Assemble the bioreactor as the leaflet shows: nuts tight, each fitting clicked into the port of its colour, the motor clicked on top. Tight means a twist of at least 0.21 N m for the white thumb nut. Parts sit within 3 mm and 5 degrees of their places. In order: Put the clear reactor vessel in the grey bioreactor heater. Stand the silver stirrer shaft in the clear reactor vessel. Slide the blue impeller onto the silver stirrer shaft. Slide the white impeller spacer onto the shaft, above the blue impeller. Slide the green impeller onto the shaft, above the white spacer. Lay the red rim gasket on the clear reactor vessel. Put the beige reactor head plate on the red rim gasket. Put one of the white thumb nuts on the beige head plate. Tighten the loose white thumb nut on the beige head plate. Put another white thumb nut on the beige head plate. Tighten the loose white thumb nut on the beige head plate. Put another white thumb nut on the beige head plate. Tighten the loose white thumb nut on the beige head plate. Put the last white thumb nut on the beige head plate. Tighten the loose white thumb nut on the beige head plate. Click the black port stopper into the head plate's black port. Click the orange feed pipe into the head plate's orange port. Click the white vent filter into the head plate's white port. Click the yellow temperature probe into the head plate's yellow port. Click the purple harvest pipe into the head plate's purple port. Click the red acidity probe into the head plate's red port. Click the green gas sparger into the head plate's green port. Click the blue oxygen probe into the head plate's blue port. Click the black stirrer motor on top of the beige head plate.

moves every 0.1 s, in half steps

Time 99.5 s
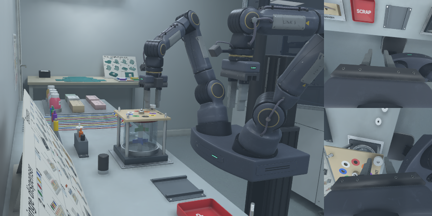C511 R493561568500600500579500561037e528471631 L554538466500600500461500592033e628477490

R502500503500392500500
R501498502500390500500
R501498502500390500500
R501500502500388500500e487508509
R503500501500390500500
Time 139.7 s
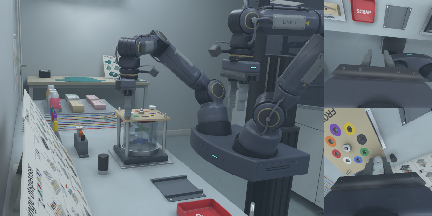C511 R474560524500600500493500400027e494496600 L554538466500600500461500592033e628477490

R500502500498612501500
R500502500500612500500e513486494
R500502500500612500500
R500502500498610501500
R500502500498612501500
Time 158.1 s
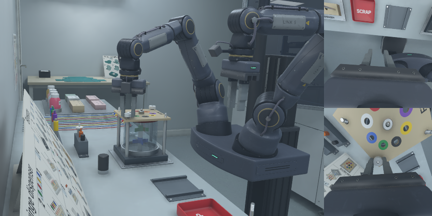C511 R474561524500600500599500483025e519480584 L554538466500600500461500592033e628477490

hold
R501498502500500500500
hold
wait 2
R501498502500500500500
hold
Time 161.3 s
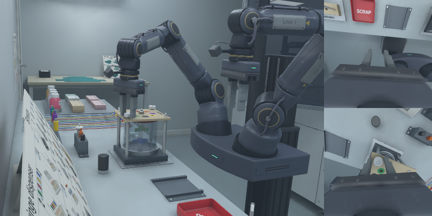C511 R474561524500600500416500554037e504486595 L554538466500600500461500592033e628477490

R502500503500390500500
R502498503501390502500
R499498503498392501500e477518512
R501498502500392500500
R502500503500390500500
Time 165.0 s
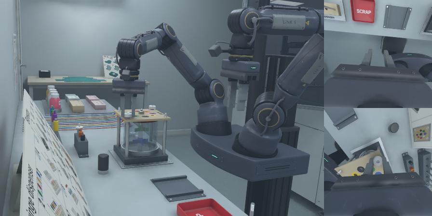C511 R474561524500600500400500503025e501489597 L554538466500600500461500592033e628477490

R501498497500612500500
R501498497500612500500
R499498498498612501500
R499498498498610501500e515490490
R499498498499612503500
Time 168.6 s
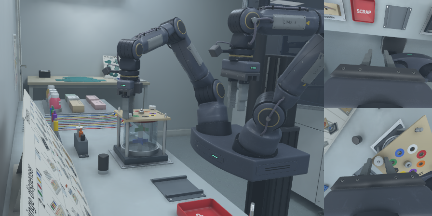C511 R474561524500600500513500599037e511483590 L554538466500600500461500592033e628477490

R500498504500396500500
R502498503500398500500
R502500503500396500500
R501500502500398500500
R501498502500398500500
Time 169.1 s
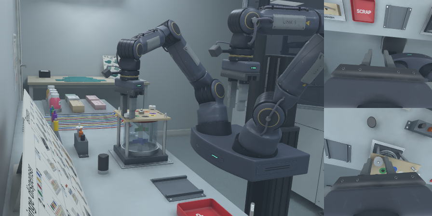C511 R474561524500600500426500567037e505486594 L554538466500600500461500592033e628477490

R501498502500398500500
R501498502500398500500
R500500504500396500500e477518512
R500500504498398501500
R501498502498396501500
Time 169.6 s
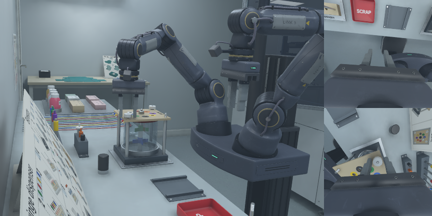C511 R474561524500600499403500477037e500490597 L554538466500600500461500592033e628477490

R503498501500396500500
R501500502501398502500
R501500502500398500500
R502498503500400500500e479520509
R502498503500418500500
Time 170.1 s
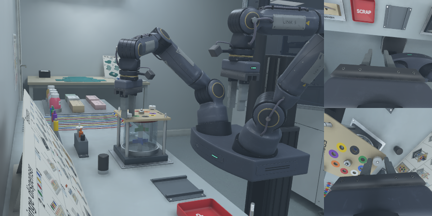C511 R474561524500600500462500408037e496494599 L554538466500600500461500592033e628477490

R501500502500440500500
R501498502500468500500
R501498502498488501500
hold
R500498504500500500500
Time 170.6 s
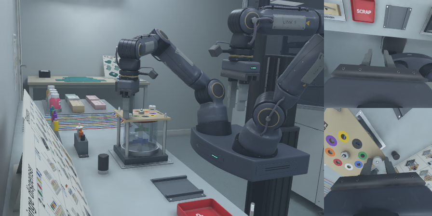C511 R474561524500600500482500402037e494495600 L554538466500600500461500592033e628477490

hold
R501498502
R501500502500500500463
hold
R501498502
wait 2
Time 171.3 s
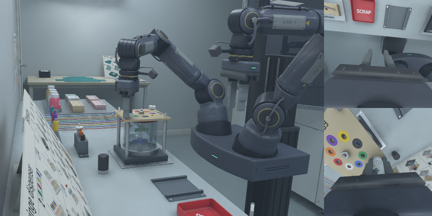C511 R474561524500600501482501402026e494495599 L554538466500600500461500592033e628477490

hold
R502500499498504501500
R502500499498526501500
R502500499498554501500
R502500499498578501500
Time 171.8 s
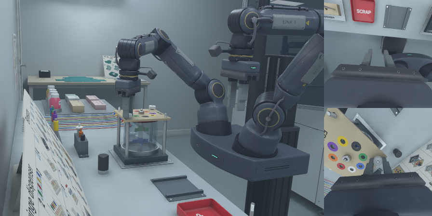C511 R474561524500600500463500407025e495494599 L554538466500600500461500592033e628477490

R502500499498592501500
R502500499498598501500
R502500499498598501500e513488494
R502500499498598501500
R502500499498598501500
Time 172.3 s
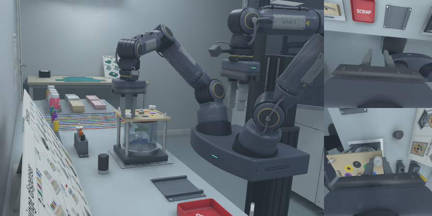C511 R474561524500600500405500469025e499490597 L554538466500600500461500592033e628477490

R502500499498600501500
R502500499499600503500
R500500500501598502500
R500500500500600500500
R500500500498600501500
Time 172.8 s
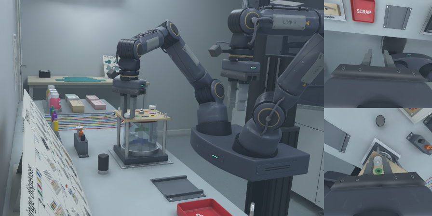C511 R474561524500600500413500549025e504486595 L554538466500600500461500592033e628477490

R500500500498600501500e515490490
R500500500500600500500
R500500500501598502500
R500500500501600502500
R500500500500598500500
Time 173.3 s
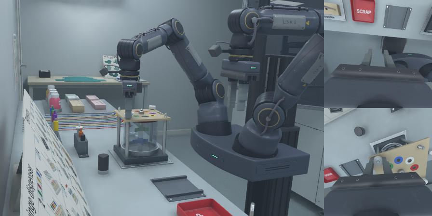C511 R474561524500600500495500600025e509484592 L554538466500600500461500592033e628477490

R500500500500582500500
R500500500500562500500
R500500500501536502500
hold
R500500500500504500500
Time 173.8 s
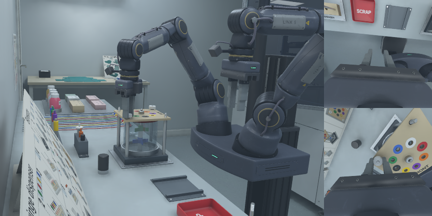C511 R474561524500600500541500591025e512482590 L554538466500600500461500592033e628477490

hold
hold
R500500500500510500500
R500500500500518500500
R500500500500522500500
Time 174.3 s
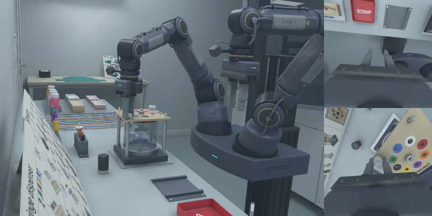C511 R474561524500600500547500588025e512482589 L554538466500600500461500592033e628477490

R500500500500524500500
R500500500500524500500
R500500500500524500500
R500500500500526500500
R500500500500526500500e498502501
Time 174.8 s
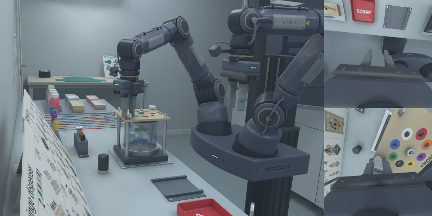C511 R474561524500600500565500576025e514482588 L554538466500600500461500592033e628477490

R500500500500524500500
R500500500500524500500
R500500500500526500500
R500500500500526500500
R500500500500520500500
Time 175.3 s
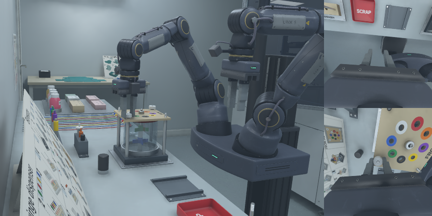C511 R474561524500600500579500561025e514482588 L554538466500600500461500592033e628477490

R500500500498514501500
R500500500498512501500
R500500500498512501500
R500500500498512501500
R500500500500510500500
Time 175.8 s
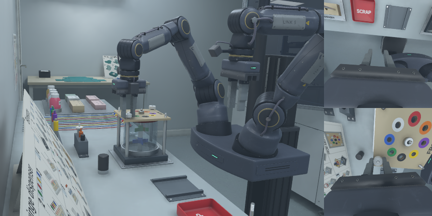C511 R474561524500600500584500554025e515481588 L554538466500600500461500592033e628477490

R500500500500510500500
R500500500498512501500
R501498502500500500500
hold
hold
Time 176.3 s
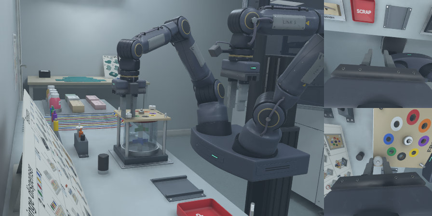C511 R474561524500600501586500551025e515481587 L554538466500600500461500592033e628477490

hold
hold
R501498502500498500514
R501498502500498500513
hold
hold
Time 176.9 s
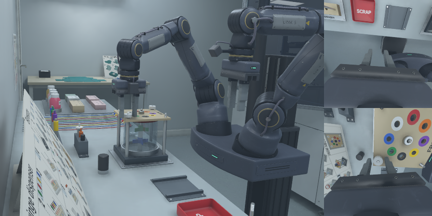C511 R474561524500600501585499552038e515481587 L554538466500600500461500592033e628477490

hold
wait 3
R502480503498500501504
R502462506
R501458523500494500500
R499464546500486500500
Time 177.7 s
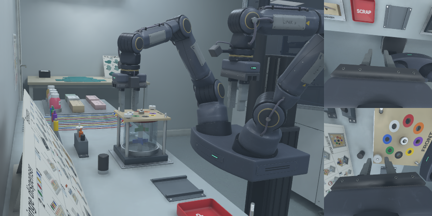C511 R474555526500600500584500554038e516480590 L554538466500600500461500592033e628477490

R497472578500478500500
R497482602500472500500
R497490614500468500500
R497494614500468500500
R497498611500468500500
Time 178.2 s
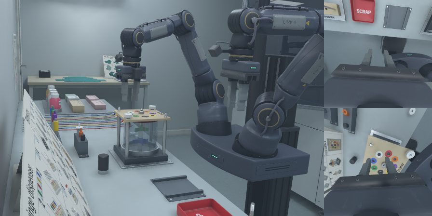C511 R473551551499600500568501574042e521473610 L554538466500600500461500592033e628477490

R497502614502466499500
R496510612502466499500
R496518612500466500500
R497528611500464500500
R498536601500464500500
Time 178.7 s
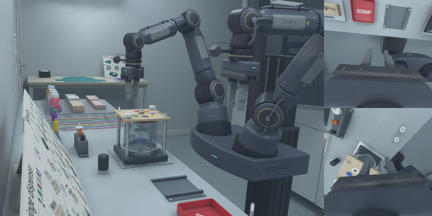C511 R471555581500600499541501591042e529470628 L554538466500600500461500592033e628477490

R496550598502464499500
R496560590500464500500
R498574582500464500500
R500582574501466502500
R500588567501468502500
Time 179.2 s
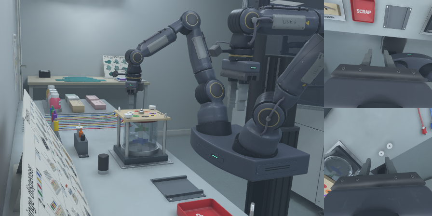C511 R470573605500600499508501600042e529471634 L554538466500600500461500592033e628477490

R498590560500470500500
R500590552500472500500
R501582542501478502500
R500562526501488502500
R502540511500496500500
